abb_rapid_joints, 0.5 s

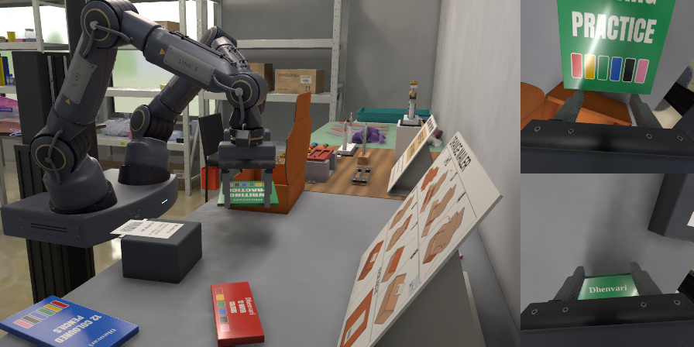R joints -13 37 -18 78 -10 66 73, 545 -232 925, 0 1 -100, -94 -34 0, 70. L joints -20 48 22 80 -34 70 -17, 477 -42 923, 1 -1 -100, -94 -34 0, 70. Torso joints 457. Base. Camera 838 -1050 1195, -30 92 -24, 95 31 1
T_ROB_R: MoveAbsJ [-13.5,37.0,-18.1,78.5,-9.5,65.7,72.8], vmax, fine, tool0;
T_ROB_R: g_MoveTo 70.0;
T_ROB_L: MoveAbsJ [-20.3,48.2,21.9,80.1,-34.3,70.3,-16.8], vmax, fine, tool0;
T_ROB_L: g_MoveTo 70.3;
Set_torso [456.5];
Set_base [0.0,0.0,0.0];

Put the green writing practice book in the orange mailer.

T_ROB_R: MoveAbsJ [-25.7,36.5,-18.5,84.8,-8.3,64.2,91.0], vmax, fine, tool0;
T_ROB_R: g_MoveTo 69.9;
T_ROB_L: MoveAbsJ [-8.2,36.7,23.4,92.2,-33.6,66.6,-31.2], vmax, fine, tool0;
T_ROB_L: g_MoveTo 70.1;
